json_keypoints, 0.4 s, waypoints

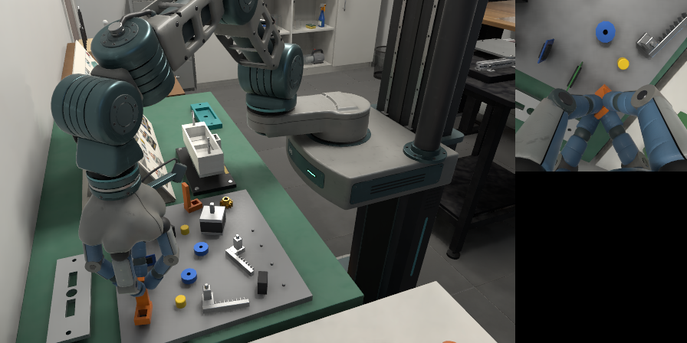R 564 304 931, 0 0 -100, 25 97 0, 2, tips 0 -10 157, 15 0 157, 0 11 157, -15 0 157. Base. Camera 545 741 1359, -30 -80 -53, -93 36 -1
{"arm": {"points": [563.9, 303.9, 1050.9, 561.5, 293.6, 930.9, 566.9, 314.7, 931.0], "thumb": [0.0, -10.0, 156.9], "index": [15.3, 0.0, 157.0], "middle": [0.0, 10.9, 157.0], "ring": [-15.4, 0.0, 157.1]}, "base": [0.0, 0.0, 0.000]}

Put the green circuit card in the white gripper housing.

{"arm": {"points": [566.4, 304.9, 1047.4, 562.4, 295.0, 927.5, 567.2, 314.4, 927.4], "thumb": [0.0, 6.8, 146.6], "index": [-11.2, 0.0, 141.1], "middle": [0.0, -14.1, 139.9], "ring": [11.1, 0.0, 141.2]}, "base": [0.1, 0.0, 0.000]}
